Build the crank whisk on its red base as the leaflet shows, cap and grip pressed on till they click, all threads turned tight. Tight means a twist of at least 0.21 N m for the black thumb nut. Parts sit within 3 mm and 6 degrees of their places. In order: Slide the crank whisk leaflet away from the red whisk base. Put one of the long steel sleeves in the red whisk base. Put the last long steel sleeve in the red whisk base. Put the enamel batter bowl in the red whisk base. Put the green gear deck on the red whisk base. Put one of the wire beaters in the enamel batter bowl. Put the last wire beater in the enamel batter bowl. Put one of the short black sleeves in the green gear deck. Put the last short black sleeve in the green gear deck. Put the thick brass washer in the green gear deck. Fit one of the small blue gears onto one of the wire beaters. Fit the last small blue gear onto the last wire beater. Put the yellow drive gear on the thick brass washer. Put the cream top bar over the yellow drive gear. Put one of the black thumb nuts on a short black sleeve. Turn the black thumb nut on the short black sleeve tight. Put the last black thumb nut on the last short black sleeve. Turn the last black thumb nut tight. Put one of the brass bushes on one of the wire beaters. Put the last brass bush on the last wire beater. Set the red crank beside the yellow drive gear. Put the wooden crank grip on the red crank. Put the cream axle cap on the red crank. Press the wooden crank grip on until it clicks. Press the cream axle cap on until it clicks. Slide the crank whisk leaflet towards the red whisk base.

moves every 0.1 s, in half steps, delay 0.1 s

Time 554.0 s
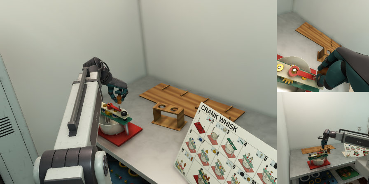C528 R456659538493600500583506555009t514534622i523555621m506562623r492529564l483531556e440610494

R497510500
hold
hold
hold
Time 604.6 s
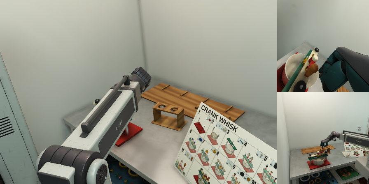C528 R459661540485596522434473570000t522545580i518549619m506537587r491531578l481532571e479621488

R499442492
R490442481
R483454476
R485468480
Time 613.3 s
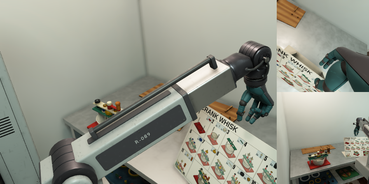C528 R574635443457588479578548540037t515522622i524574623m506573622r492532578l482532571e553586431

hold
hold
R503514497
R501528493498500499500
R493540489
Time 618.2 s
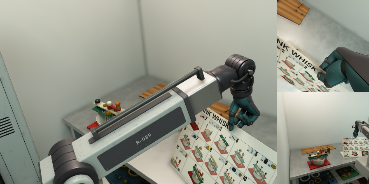C528 R564645447458588478578548540000t515539621i522552620m506551623r492528566l483530558e544594432

R446500554502496501500
R446500554502496501500
R448500551
R453500547500498500500
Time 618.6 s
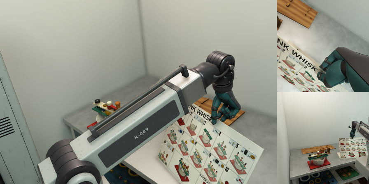C528 R552645458458588476577548543000t515539621i522552620m506551623r492528564l483531556e534595441

R460500539
R469502531502498501500
R479504522
R490504512
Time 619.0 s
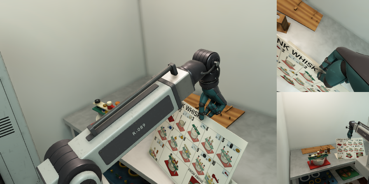C528 R543646466459588476576548544000t515539621i522552620m506551623r492528564l483531556e526595448

R496502505
hold
hold
hold
R503500500500496500500
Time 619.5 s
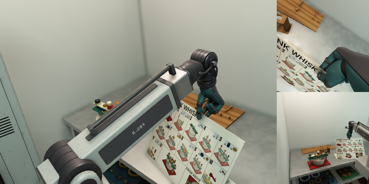C528 R542646467459588476576548544000t515539621i522552620m506551623r492528564l483531556e525595449

R503498500500488500500
R503498500500482500500
R503498497500478500500
R503500497500476500500
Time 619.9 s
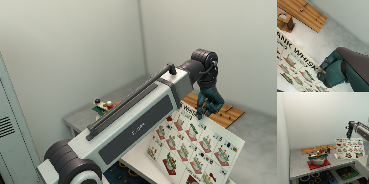C528 R542646467461588472571548551000t515539621i522552620m506551623r492528564l483531556e525595449

R503500500500478500500
R503502500500484500500
R503502500500490500500
hold
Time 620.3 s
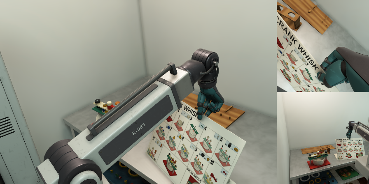C528 R543646467466588467564548561000t516539621i522553621m506550622r492528564l483531556e526595449

Rt501524488r500501498
hold
hold
R505502497499504502500
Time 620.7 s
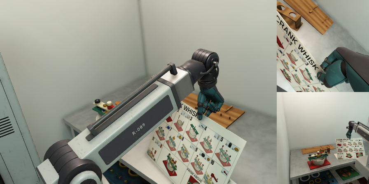C528 R543646467466588467563548561000t516539622i522553621m506550622r492529564l483531556e526595449

R509502492499510502500
R513502487500516500500
R514502486500520500500
R513502487498516499500
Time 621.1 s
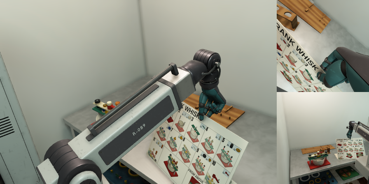C528 R544646465463588470568548556000t516539622i522552620m506550623r492529564l483531556e527595448

R510502490498510499500
hold
Rt500524488
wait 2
Rt500512495i500495498m499493496r500500499
Rt501500500i500501500m500501500r499500500l501500500
Rt500499500r499500500l499500500
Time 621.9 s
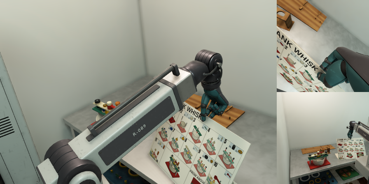C528 R545646464461588472571548551000t515539622i522552620m506550623r492529564l483531556e528595447

Rr500500499l499500500
Rt500500499i500501501m500501500r501500500l500500501
Rm500501500l501500500
Rt500496500i500505502m500506500r500500501l501500501
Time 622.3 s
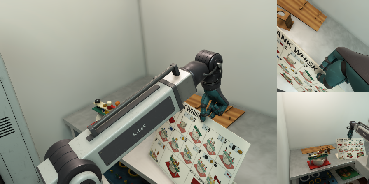C528 R545646464461588472571548551002t516536622i522554621m506552623r492529564l482531556e527595447

Rt500492500i500510502m500512500r499501506l500501504
Rt500488500i501513502m500515500l500500507
Rt500489500i501514501m500514500r500500507l500501510
Rt499492500i501511500m500511500r500501508l500500506
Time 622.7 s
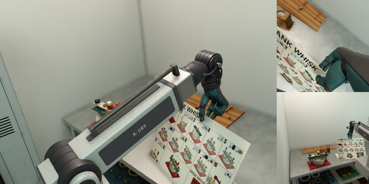C528 R545646464461588472571548551022t516527622i523565623m506565623r492529569l482531561e527595447

Ri500506500r500502507l500500506
Rl500500504
Rl500501505
hold
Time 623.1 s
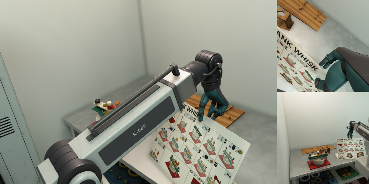C528 R545646464461588472571548551036t515522622i523573624m506573623r492531577l482531568e527595447

Rl500501502
R506492502
R511480506
R517466511
R524450515
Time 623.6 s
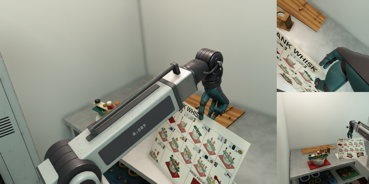C528 R546644464461588472571548551037t515521622i523573623m506573623r492532578l482532570e528594447

R526448516
R523458513
R514474509
hold
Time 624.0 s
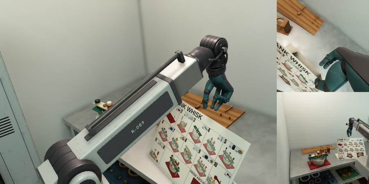C528 R550634468461588472571548551037t515521622i523573623m506573623r492532578l482532570e533585451

R503498500
hold
hold
R489486491t500498501i501503500m500503500
R475472480t500494501i501507500m500506500
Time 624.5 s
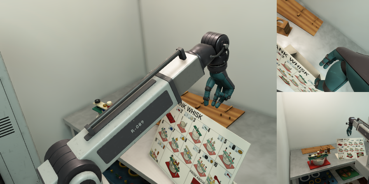C528 R551633468461588472571548551037t515521622i523573623m506573623r492532578l482532570e534584451

R464460471t500491500i500510500m500509500
R460454470t500489500i500511500m500510500
R468462476t500488500i500511500m500511500
R480476483t500488500i500511499m500511500
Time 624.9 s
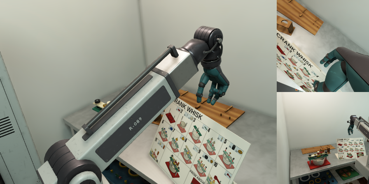C528 R544625463462588472572548551054t515513622i524582624m506582623r492532578l482532570e527578446

R494490492t500488500i500511498m500512500
Rt500489500i500511498m500512500
Rt500489500i500510497m500512500
Rt500491500i500508498m500509500
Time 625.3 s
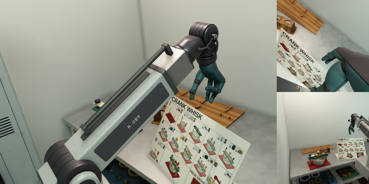C528 R541622461462588472572548551082t515499622i524596622m506596623r492532578l482532570e524575445

hold
hold
hold
hold
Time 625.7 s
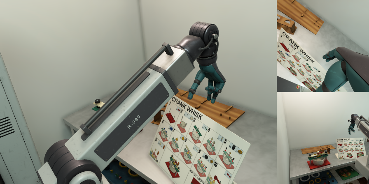C528 R541622461461588472571548551093t515490622i524603619m506605623r492532578l482532570e525575445

hold
hold
hold
hold
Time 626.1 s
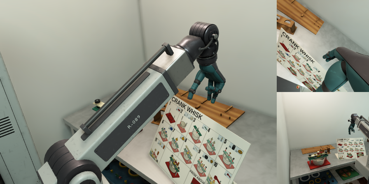C528 R541622461461588472571548551093t515490622i524603619m506605623r492532578l482532570e525575445

hold
hold
hold
hold
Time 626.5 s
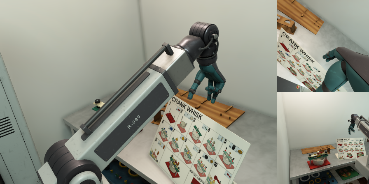C528 R541622461461588472571548551093t515490622i524603619m506605623r492532578l482532570e525575445

done
